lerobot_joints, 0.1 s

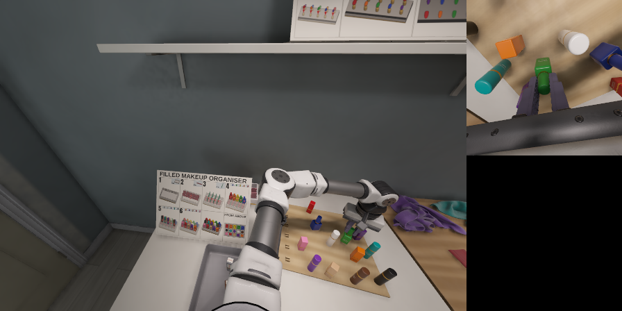R joints 8 89 99 78 89 81 120, 652 -435 97, 0 0 -100, 44 90 0, 17. Torso joints 683. Base. Camera 258 9 713, 82 8 -57, 10 -99 0
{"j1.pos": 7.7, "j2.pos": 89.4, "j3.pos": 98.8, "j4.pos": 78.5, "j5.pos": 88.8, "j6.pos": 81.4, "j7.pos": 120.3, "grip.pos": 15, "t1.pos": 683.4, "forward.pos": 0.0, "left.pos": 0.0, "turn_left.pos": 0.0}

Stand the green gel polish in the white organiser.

{"j1.pos": 7.1, "j2.pos": 93.2, "j3.pos": 96.0, "j4.pos": 79.5, "j5.pos": 85.8, "j6.pos": 84.8, "j7.pos": 120.1, "grip.pos": 0, "t1.pos": 683.5, "forward.pos": 0.0, "left.pos": -0.2, "turn_left.pos": 0.0}
